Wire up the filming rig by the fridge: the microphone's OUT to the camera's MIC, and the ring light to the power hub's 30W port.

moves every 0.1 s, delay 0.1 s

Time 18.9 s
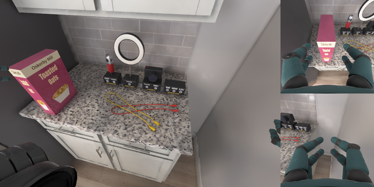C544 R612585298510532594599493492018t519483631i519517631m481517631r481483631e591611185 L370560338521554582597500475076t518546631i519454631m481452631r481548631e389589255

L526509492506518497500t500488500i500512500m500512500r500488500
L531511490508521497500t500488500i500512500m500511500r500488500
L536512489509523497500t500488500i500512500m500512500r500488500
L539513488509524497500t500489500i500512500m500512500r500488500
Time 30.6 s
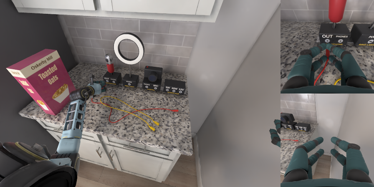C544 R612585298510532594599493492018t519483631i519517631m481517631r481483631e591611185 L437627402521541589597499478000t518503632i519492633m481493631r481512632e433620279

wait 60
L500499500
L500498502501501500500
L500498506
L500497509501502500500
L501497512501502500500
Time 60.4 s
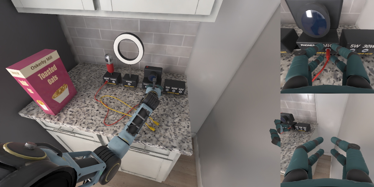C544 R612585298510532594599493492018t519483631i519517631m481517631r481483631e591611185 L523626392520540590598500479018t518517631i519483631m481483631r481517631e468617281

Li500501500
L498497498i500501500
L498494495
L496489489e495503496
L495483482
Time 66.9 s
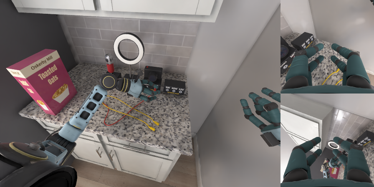C544 R586564312472466590508592537029t519477631i519523631m481523631r481477631e585618196 L517597352590541516517500402018t518518631i519483631m481483631r481517631e426612291

R519518545493469621500e481510533
R512544555487468624500e480508534
R499569563480468626500e480506535
R480591565473470629500e479505536
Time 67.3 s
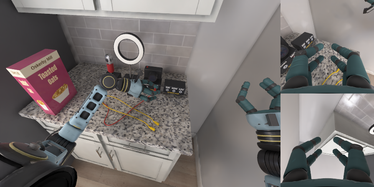C544 R592566326505452588403517515029t519477631i519523631m481523631r481477631e578621208 L517597352590541516517500402018t518518631i519483631m481483631r481517631e426612291

R457608562466472632500e477503537
R432613550459476631500e475502537
R412605533453481626500e475499537
R399587513448485615500e475497535
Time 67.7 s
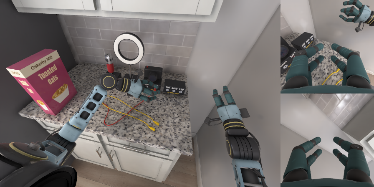C544 R582598345511502599461408506029t519477631i519523631m481523631r481477631e570622219 L517597352590541516517500402018t518518631i519483631m481483631r481517631e426612290

R394565496446487601500e476495533
R396543482447488586500e478494530 L500499498
R404524473450489571500e480494527
R417511468454489556500e483494523
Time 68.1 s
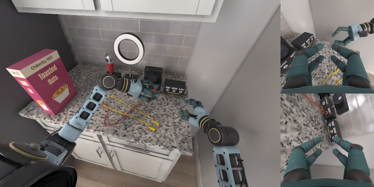C544 R554619346476543587545426549030t519477631i519523631m481523631r481477631e564622226 L517597352590540516517500402018t518518631i519483631m481483631r481517631e426612290

R432501468461489543500e486494520
R449496471469490532500
R465495478478492522500
R480496486
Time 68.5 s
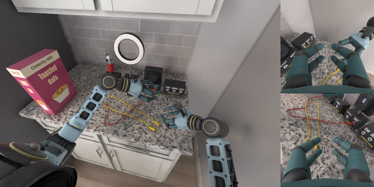C544 R531622336441553561564484575030t519477631i519523631m481523631r481477631e560620231 L517597352590540516517500401018t518518631i519483631m481483631r481517631e426612290

R491497492493497506500
hold
hold
hold
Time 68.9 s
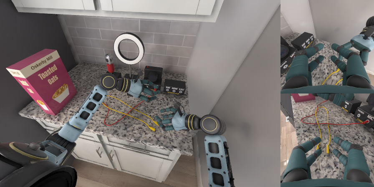C544 R525621333433553552561500579030t519477631i519523631m481523631r481477631e558620233 L517597352590540516517500401018t518518631i519483631m481483631r481517631e426612290

R500500499
hold
Rt500505500i500495500m500495500r500505500
R500502500
R498506501t500501500i500498500m500498500r500502500
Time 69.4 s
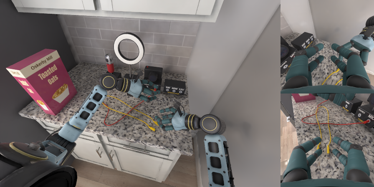C544 R525621333433553552561500579023t519480631i519520631m481520631r481480631e558620233 L517597352590540516517500401018t518518631i519483631m481483631r481517631e426612290

R496512503t500504499i500493498m500493498r500507498
R495517504t500501499i500498499m500498499r500502499
R494521505t500505499i500493498m500493498r500507498
R494523506t500506498i500491497m500491497r500509497
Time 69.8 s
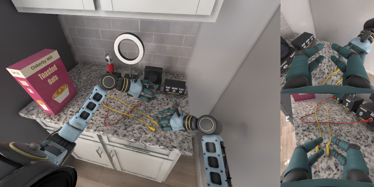C544 R524624334433553552561500579017t519483630i519516630m481516630r481484630e557620233 L517597352590540516517500401018t518518631i519483631m481483631r481517631e426612290

R495522505t500500501i500502501m500502501r500498501
R496520503501501500500t500497501
R498516501
R499512499
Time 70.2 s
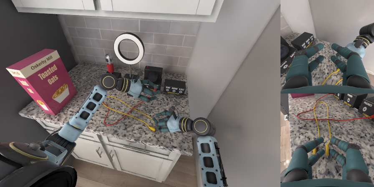C544 R522632336433553552561500579017t519483631i519516631m481516631r481484631e556620232 L517597352590540516517500401018t518518631i519483631m481483631r481517631e426612290

R500508499
R501506499500500500500
hold
hold
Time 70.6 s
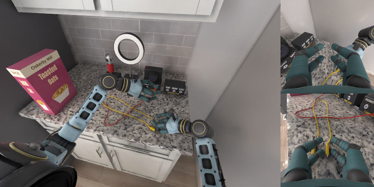C544 R522634336433553552561500579019t519482631i519517631m481517631r481483631e556620232 L517597352590540516517500401018t518518631i519483631m481483631r481517631e426612290

hold
Rt500501500i500499500m500499500r500501500
Rt500504500i500495500m500495500r500505500
hold
Rt500504500i500495500m500495500
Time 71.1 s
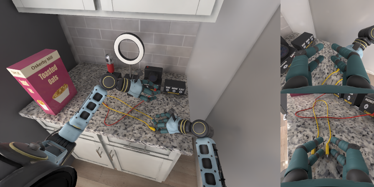C544 R522634336433553552561500579015t519484631i519515631m481516631r481483631e556620232 L517597352590540516517500401018t518518631i519483631m481483631r481517631e426612291

Rt500504500i500495500m500495500r500506500
Rt500504500i500495500m500495500r500506499
Rt500504500i500495500m500495500r500507499
Rt500504500i500495500m500495500r500507499
